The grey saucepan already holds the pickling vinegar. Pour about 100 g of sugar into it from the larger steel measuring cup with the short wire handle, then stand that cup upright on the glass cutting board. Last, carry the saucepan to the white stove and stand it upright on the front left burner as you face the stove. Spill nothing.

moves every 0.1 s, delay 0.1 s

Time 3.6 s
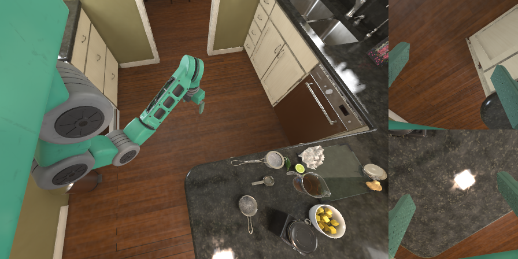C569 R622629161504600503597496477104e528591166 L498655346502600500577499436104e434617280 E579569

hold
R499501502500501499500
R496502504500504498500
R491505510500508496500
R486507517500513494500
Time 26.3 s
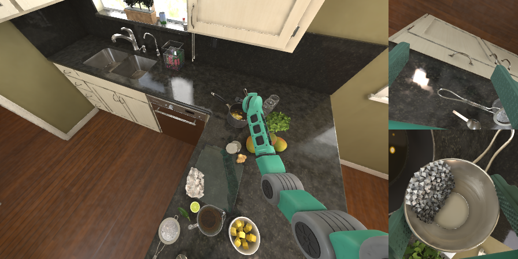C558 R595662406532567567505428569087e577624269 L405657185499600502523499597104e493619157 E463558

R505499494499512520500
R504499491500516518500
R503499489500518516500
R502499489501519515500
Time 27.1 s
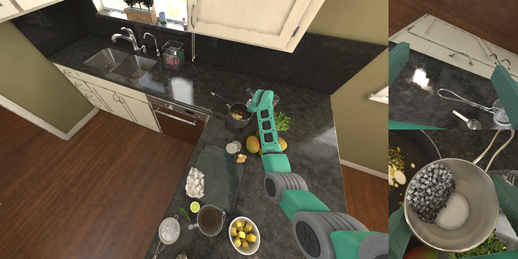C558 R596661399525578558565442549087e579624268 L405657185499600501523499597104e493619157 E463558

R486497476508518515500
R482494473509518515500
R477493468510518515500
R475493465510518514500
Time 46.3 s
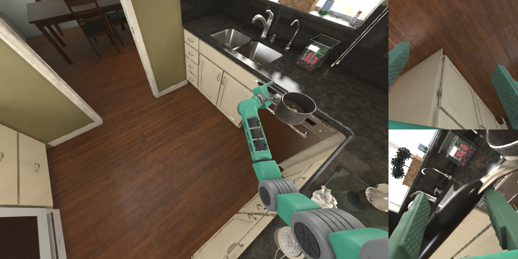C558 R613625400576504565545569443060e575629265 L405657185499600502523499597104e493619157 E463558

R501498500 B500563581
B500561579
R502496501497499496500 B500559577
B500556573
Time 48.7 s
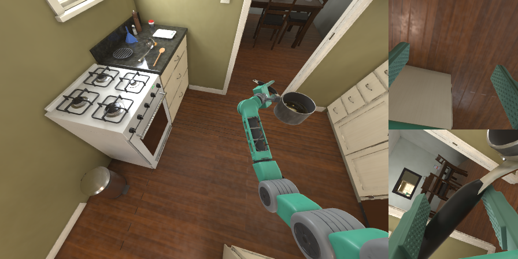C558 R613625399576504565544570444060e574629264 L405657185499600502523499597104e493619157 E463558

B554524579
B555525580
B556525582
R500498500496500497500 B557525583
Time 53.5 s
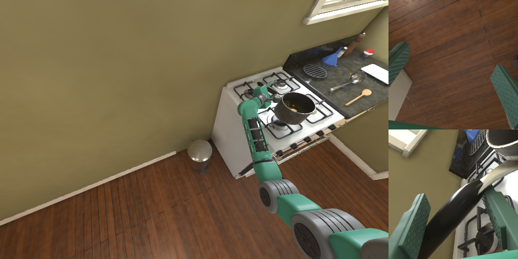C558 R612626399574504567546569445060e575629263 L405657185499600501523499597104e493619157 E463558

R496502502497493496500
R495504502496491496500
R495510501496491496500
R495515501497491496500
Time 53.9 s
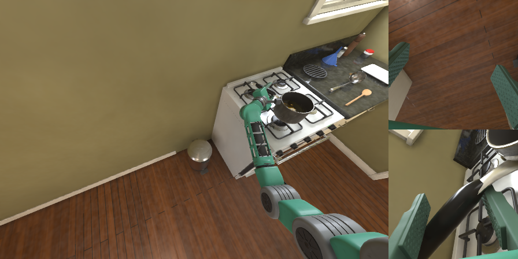C558 R610629400565505576552569451060e576631258 L405657185499600501523499597104e493619157 E463558

R497519501498494496500
R499520501
R500517501
R500512501
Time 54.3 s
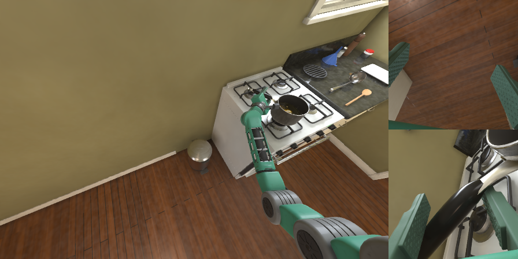C558 R609638400561505579555570454060e577633256 L405657185499600501523499597104e493619157 E463558

R500507501
R501504501498500495500
R501500501
hold
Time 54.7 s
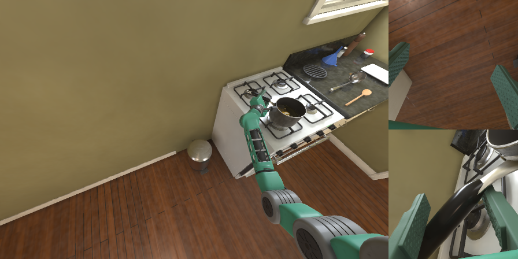C558 R609641400561504579555570454060e577633256 L405657185499600501523499597104e493619157 E463558

hold
hold
hold
R501496502
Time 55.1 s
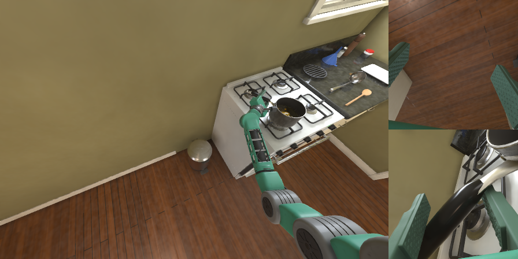C558 R609641400561504579555569454060e577633256 L405657185499600501523499597104e493619157 E463558

R501495502
hold
hold
R501497501
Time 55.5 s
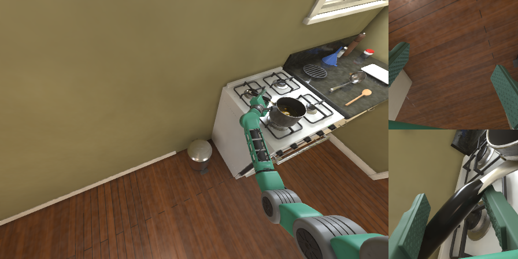C558 R609641400561504579555569454060e577633256 L405657185499600501523499597104e493619157 E463558

hold
R501497501498500495506
R501499501
R500502501
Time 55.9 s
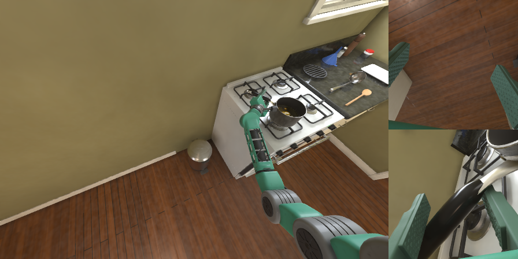C558 R609641400561504579555569454060e577633256 L405657185499600501523499597104e493619157 E463558

R500503501
R500503501
R501502501
R501503501
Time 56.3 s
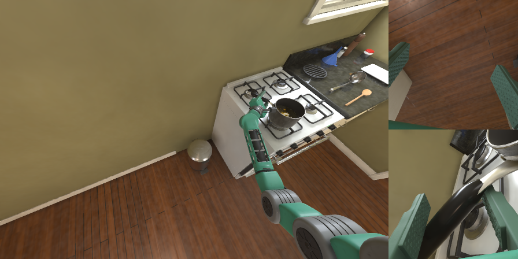C558 R609643400561504579556569454060e576633256 L405657185499600501523499597104e493619157 E463558

R501505501
R501497500
R501496500
hold
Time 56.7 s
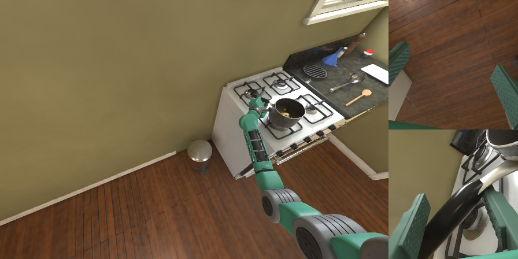C558 R609643400561504579556569454060e577633256 L405657185499600501523499597104e493619157 E463558

hold
hold
hold
R500499501501500501540
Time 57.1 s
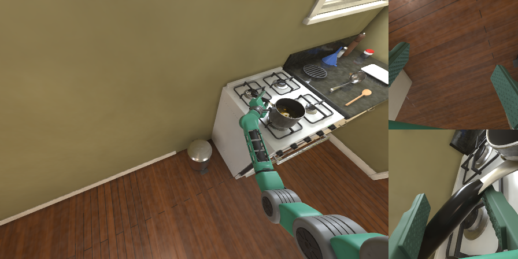C558 R609643400561504579556569453060e576633256 L405657185499600501523499597104e493619157 E463558

R500499501501500501540
R500500501499500499540
R500501500498499497540
R501501500499500498540
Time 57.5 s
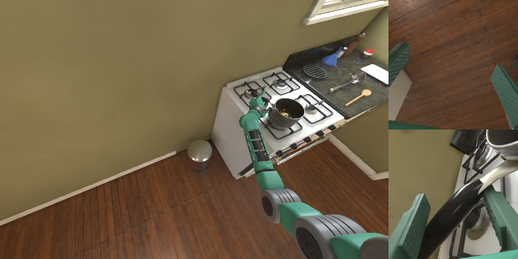C558 R609642401561504579555570455066e576633256 L405657185499600501523499597104e493619157 E463558

R500503499499500499538
hold
R500501499
hold
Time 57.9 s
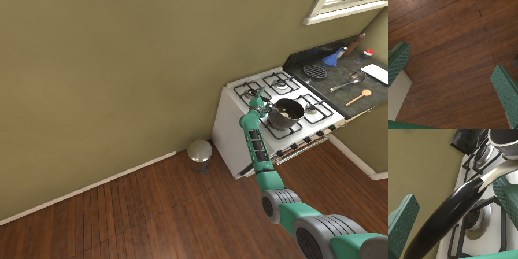C558 R609643401561504579555569454101e576633256 L405657185499600501523499597104e493619157 E463558

hold
R498500497
R493499491
R487497483
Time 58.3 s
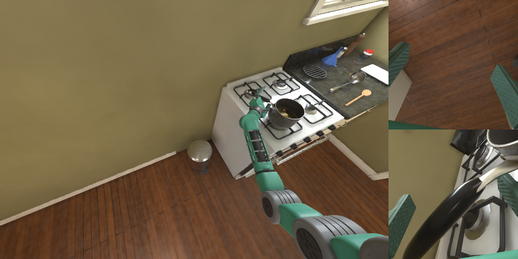C558 R609643400561504579555569454104e576633256 L405657185499600501523499597104e493619157 E463558

R481496476
R477493472
R476491470
R477482470
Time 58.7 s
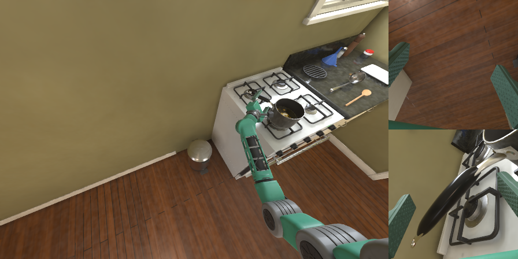C558 R600640388561504579555569454104e576635244 L405657185499600501523499597104e493619157 E463558

R479470473
R481463476
R484463479
R487470483
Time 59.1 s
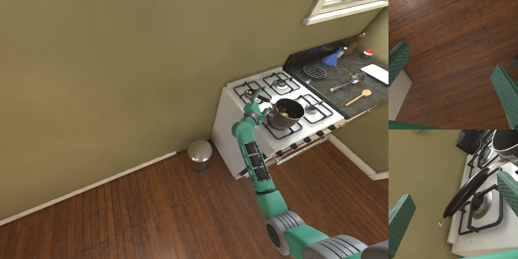C558 R592627378561504579555569454104e577635237 L405657185499600501523499597104e493619157 E463558

R491480489
R495489494
hold
hold
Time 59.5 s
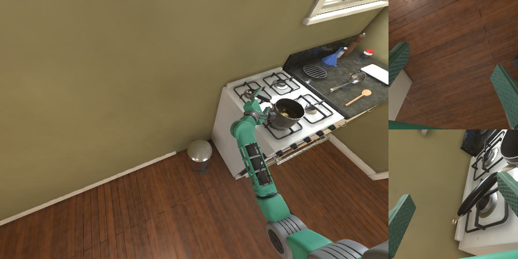C558 R590622375561504579555569454104e577635235 L405657185499600501523499597104e493619157 E463558

hold
hold
hold
hold
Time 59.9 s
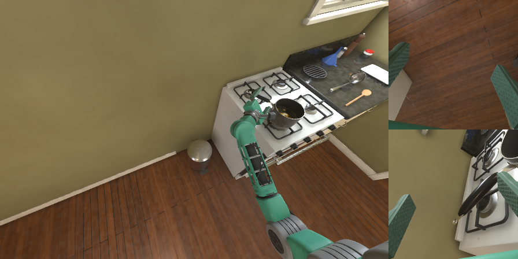C558 R590622375561504579555569454104e577635235 L405657185499600501523499597104e493619157 E463558

R499501499
hold
hold
hold
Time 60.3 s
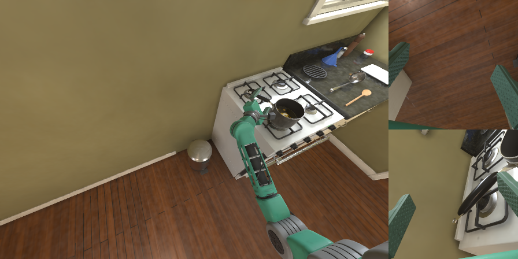C558 R589622375561504579555569454104e577635235 L405657185499600501523499597104e493619157 E463558

hold
hold
hold
hold
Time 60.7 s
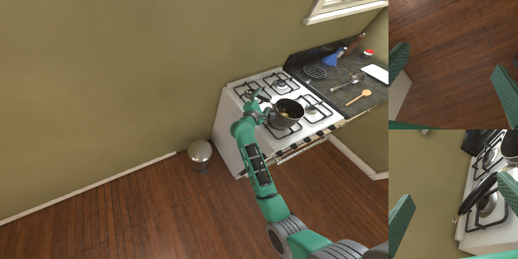C558 R589622375561504579555569454104e577635235 L405657185499600501523499597104e493619157 E463558

hold
hold
hold
hold
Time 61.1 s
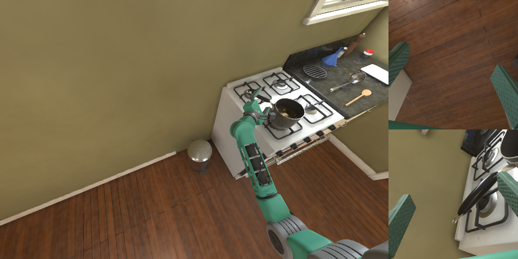C558 R589622375561504579555569454104e577635235 L405657185499600501523499597104e493619157 E463558

hold
hold
hold
hold
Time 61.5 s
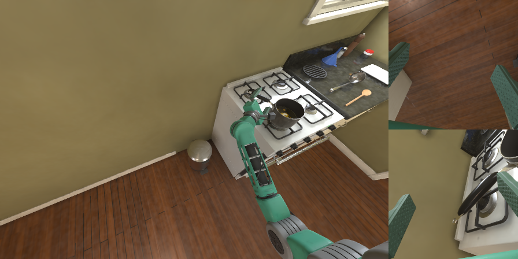C558 R589622375561504579555569454104e577635235 L405657185499600501523499597104e493619157 E463558

done
